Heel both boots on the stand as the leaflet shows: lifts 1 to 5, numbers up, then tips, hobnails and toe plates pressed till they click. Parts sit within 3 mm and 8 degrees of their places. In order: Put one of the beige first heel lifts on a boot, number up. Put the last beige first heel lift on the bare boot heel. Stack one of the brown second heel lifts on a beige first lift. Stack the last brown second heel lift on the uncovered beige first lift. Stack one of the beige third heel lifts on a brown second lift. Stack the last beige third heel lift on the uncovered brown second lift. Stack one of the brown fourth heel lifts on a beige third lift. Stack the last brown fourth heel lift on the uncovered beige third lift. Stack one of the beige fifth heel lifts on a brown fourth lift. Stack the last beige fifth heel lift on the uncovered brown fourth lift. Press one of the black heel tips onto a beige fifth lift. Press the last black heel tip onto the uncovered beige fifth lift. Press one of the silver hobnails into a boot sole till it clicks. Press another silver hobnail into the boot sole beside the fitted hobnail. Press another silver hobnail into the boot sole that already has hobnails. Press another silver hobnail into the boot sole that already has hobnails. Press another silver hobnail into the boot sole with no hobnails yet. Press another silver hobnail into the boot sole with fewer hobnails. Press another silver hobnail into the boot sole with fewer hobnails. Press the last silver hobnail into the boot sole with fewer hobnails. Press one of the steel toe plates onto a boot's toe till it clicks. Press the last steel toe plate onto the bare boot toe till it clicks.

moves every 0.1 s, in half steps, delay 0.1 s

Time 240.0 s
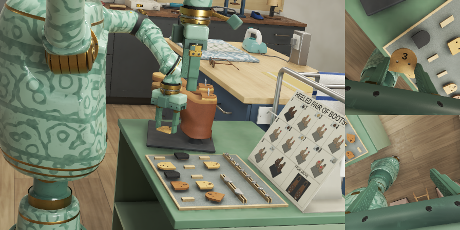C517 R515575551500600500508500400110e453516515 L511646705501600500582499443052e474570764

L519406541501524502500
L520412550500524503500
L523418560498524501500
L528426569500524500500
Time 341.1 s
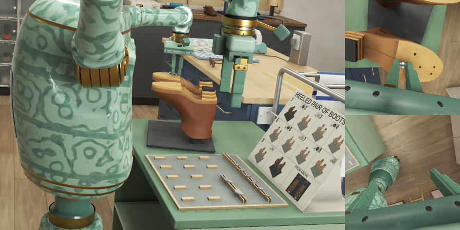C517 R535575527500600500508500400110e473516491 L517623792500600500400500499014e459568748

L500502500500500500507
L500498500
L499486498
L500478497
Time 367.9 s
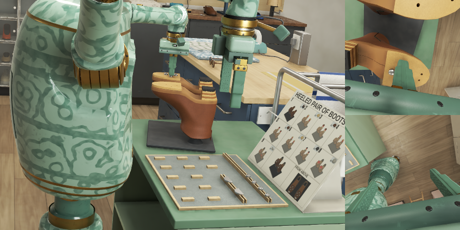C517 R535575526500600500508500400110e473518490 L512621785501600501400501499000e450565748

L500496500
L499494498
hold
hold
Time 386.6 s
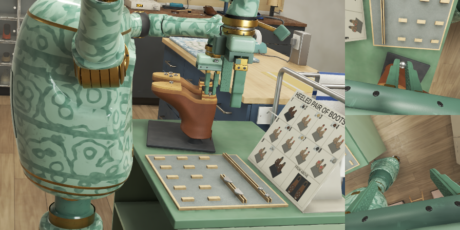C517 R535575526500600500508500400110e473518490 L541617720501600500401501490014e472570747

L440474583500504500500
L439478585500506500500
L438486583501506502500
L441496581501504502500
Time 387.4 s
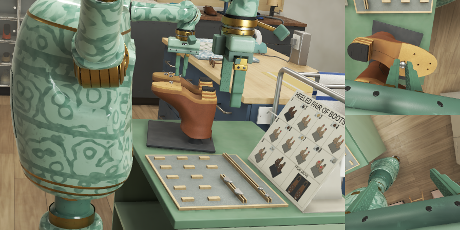C517 R535575527500600500508500400110e473518490 L518615751500600500400500498014e445565747

L497514502
hold
hold
L498506501500500497500
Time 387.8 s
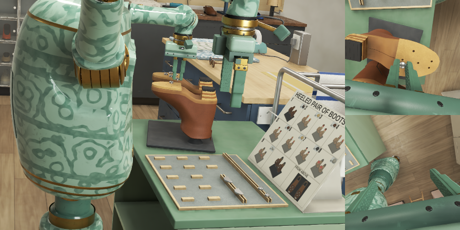C517 R535575526500600500508500400110e473518490 L517618752500600500400500499014e445565747

L498514501
L500518500
L500518500
L500514500
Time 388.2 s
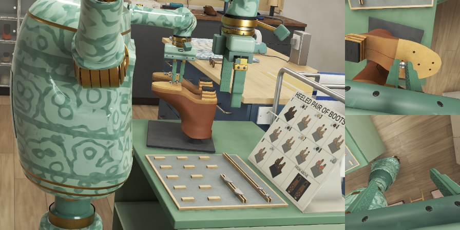C517 R535575526500600500508500400110e473518490 L517621752501600500400501499014e444565747

L499510498500500500510
L500506500500500500508
hold
hold
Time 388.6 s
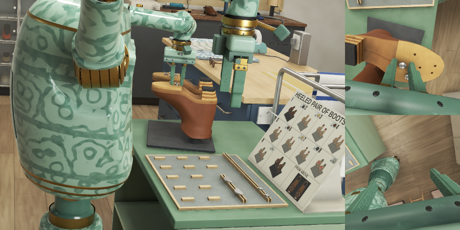C517 R535575527500600500508500400110e473518490 L517623752501600500400501499022e445565747

L499496498
L499488498
L499480498
L499484498
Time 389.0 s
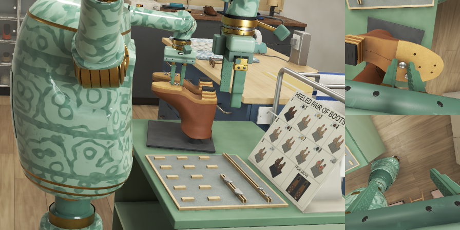C517 R535575526500600500508500400110e473518490 L517622752501600500400501499022e444565747

hold
hold
L500500500500500500479
hold
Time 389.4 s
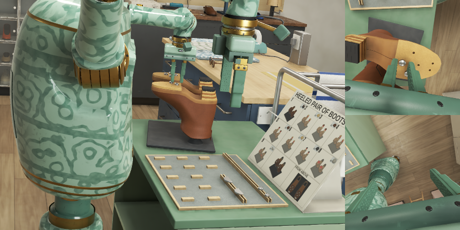C517 R535575526500600500508500400110e473518490 L517620752501600500400501499022e444565747

L500498500
hold
L500500500
L500508500
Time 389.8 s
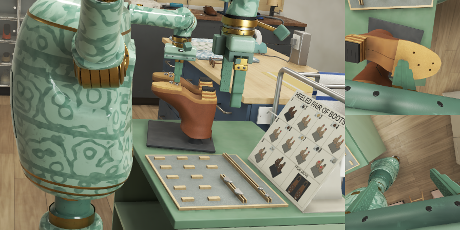C517 R535575526500600500508500400110e473518490 L517620752501600500400501499000e444565747

L500516500
L498520501
L497522500
L497522500
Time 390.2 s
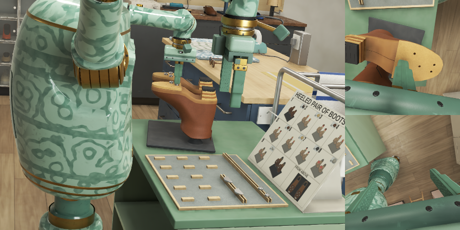C517 R535575526500600500508500400110e473518490 L517621752502600501400502499000e444565747

L497520500
L497510500
L498500501
L498496501
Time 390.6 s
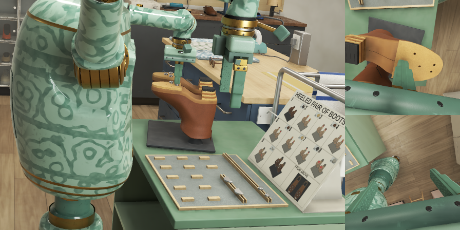C517 R535575526500600500508500400110e473518490 L517621752501600500400501499000e444565747

hold
hold
hold
L500482497
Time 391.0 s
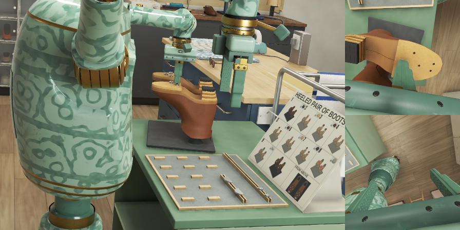C517 R535575526500600500508500400110e473518490 L517621752501600500400501499000e444565747

L504462492
L516452475500498500500
L532456456500496500525
L546476435500496500500
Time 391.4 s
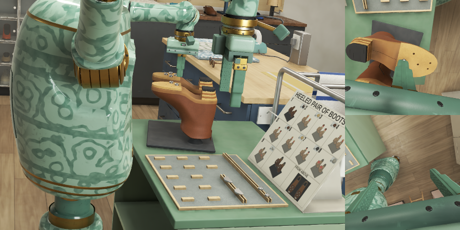C517 R535575526500600500508500400110e473518490 L520612747501600500400501498000e448564747

L555498418500496500500
L557514413500494500500
L557524413498494501500
L557532413498494501500
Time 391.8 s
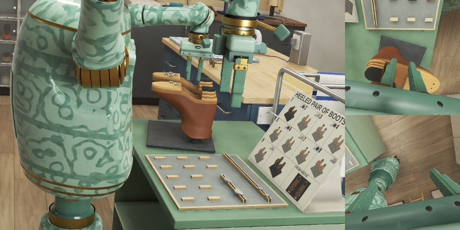C517 R535575526500600500508500400110e473518490 L533614728500600500400500494025e464569748

L555534418500496500500e577518489
L555538418502496499500
L555540418500494497500
L552544417499494498500
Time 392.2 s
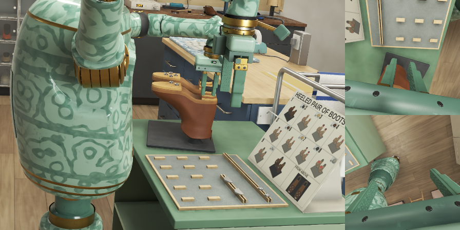C517 R535575526500600500508500400110e473517490 L545623710500600501401500490025e482573744

L554544419499494498500
L553546422500494500500
L553548422
L552550423500496497500
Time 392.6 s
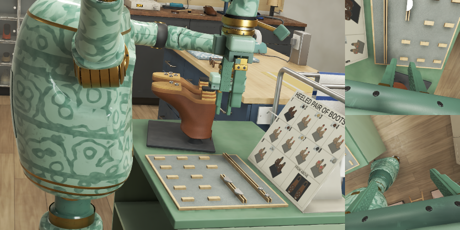C517 R535575526500600500508500400110e473517490 L558633692499600500401500486025e499580735

L552552423500494497500
L552552423499494498500
L552552423499494498500
L551554426500494497500
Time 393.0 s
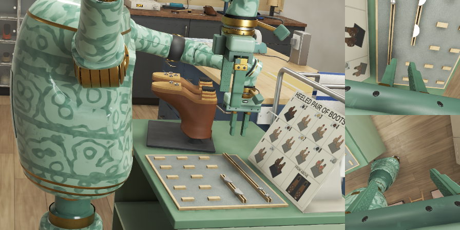C517 R535575526500600500508500400110e473517490 L569644675500600500402500481025e514587721

L551556426500494497500
L551558426500496497500
L548558431500496497500
L541554441500494497500
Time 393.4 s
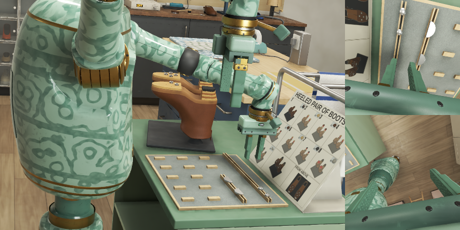C517 R535575526500600500508500400110e473517490 L580657659500600500403500477025e524595703

L533544455500494497500
L521534471499496498500
L512524486499496498500
L506512495
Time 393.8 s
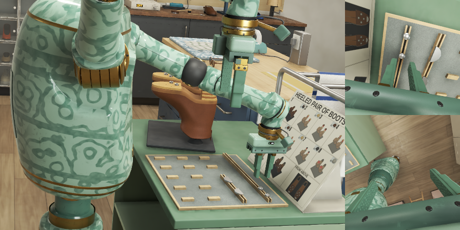C517 R535575526500600500508500400110e473518490 L585665651500600500404500473025e527598692

L502504499
hold
hold
L500512503
L497524502
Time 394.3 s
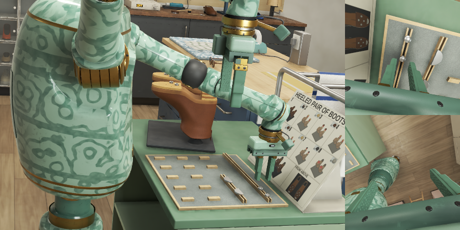C517 R535575526500600500508500400110e473518490 L586666651500600500404500473025e527599691

L497528500
L498526501
L498520501
L500514500
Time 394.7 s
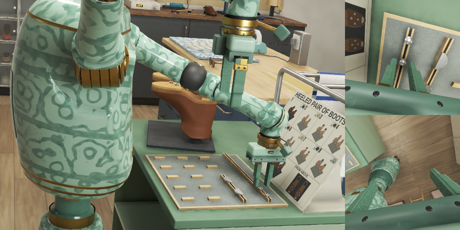C517 R535575526500600500508500400110e473518490 L585672651500600500404500473025e526602690

L500506500
hold
hold
L500500500500500500475
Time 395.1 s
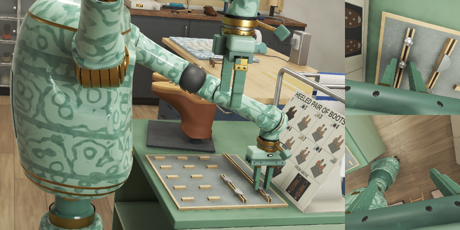C517 R535575526500600500508500400110e473518490 L585673651500600500404500473025e526602689

hold
hold
hold
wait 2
L497482502
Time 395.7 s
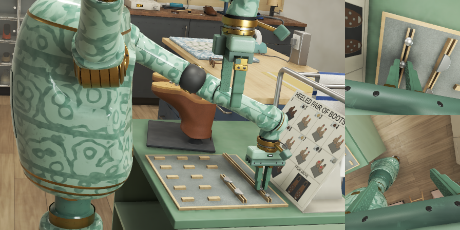C517 R535575526500600500508500400110e473518490 L585673651500600500404500473014e526602689

L492464509
L476454521
L454448532500502500500
L441444545500506500500e474470588
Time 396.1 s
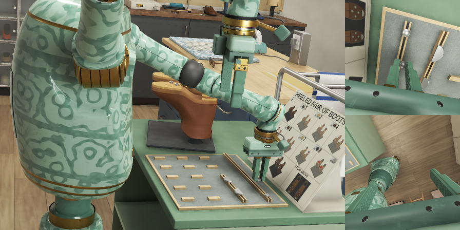C517 R536575526500600500508500400110e473518490 L580664655502600500404502474014e523599700

L434442553500506503500
L431442558501504504500
L432442559500504503500
L433444564500506503500
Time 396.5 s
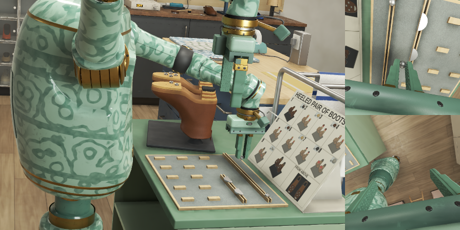C517 R535575526500600500508500400110e473518490 L566651667502600500403502478014e514591719

L435446567500506503500
L439446569500504503500
L441446571500506503500
L442448572500506503500
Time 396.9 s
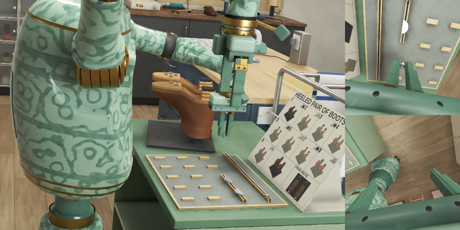C517 R535575526500600500508500400110e473518490 L552639682502600500402502482014e500583734

L443450574500504503500
L445450577501504502500
L447452578501506502500
L448452580500506503500
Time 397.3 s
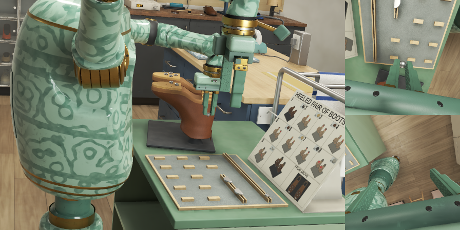C517 R535575526500600500508500400110e473518490 L540629699502600500401502486014e483575744

L449452582500504503500
L449456582500504500500
L449458584500506500500
L450460586500506503500
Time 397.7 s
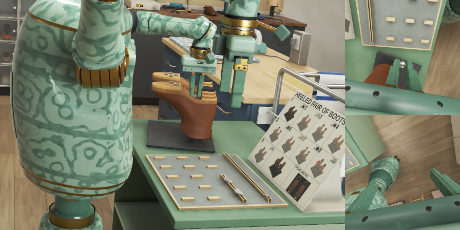C517 R535575526500600500508500400110e473518490 L529619716501600500401501489014e463569748

L450462589500506503500
L450466589500504500500
L448472590500504500500
L446482591500506500500
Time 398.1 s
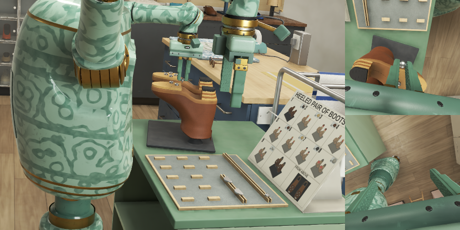C517 R535575526500600500508500400110e473518490 L518612735501600499400501493014e446564747

L448494587e443492488
L457514568503504500500e457502490
L469532549503506500500
L482534526
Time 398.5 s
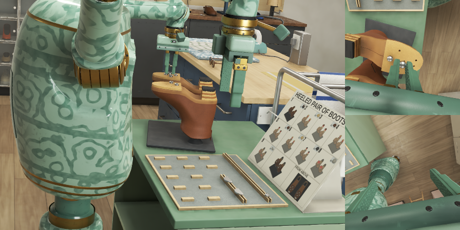C517 R535575526500600500508500400110e473518490 L508615751501600500400501498014e436563745

L493526510500504500500
L498516501
hold
hold
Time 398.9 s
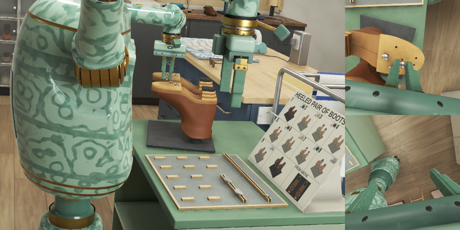C517 R535575526500600500508500400110e473518490 L507619752501600500400501499014e435564745

L500498500
hold
L500504500
L500510500
L500512500
L500512500
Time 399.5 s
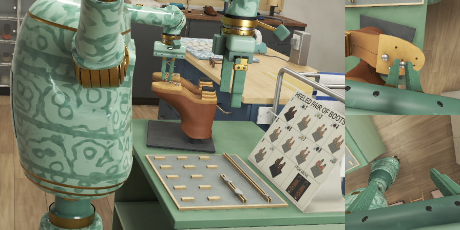C517 R535575526500600500508500400110e473518490 L507620752501600500400501499014e435564745

L499512498
L499510498500500500510
L500506500501500502508
hold
